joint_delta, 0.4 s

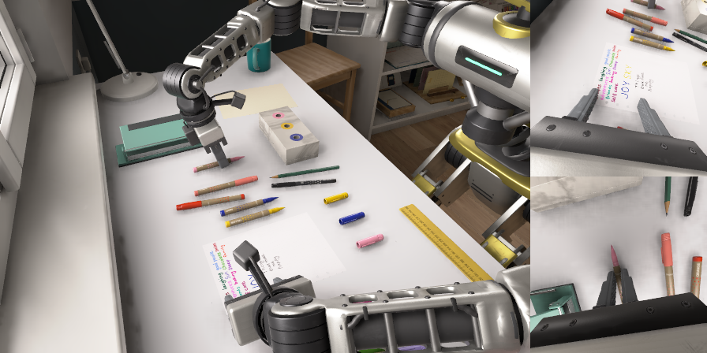R joints 96 34 -111 64 -70 90 -152, 512 -259 14, -25 1 -97, 3 100 0, 11. L joints 81 28 -93 52 135 -66 99, 579 91 16, -3 -72 -69, -100 4 0, 70. Torso joints 241. Base. Camera 688 410 536, -30 -71 -64, -91 41 -3

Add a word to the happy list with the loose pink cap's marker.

R549506486534515497517489 L499499498499497500499500 B500500500
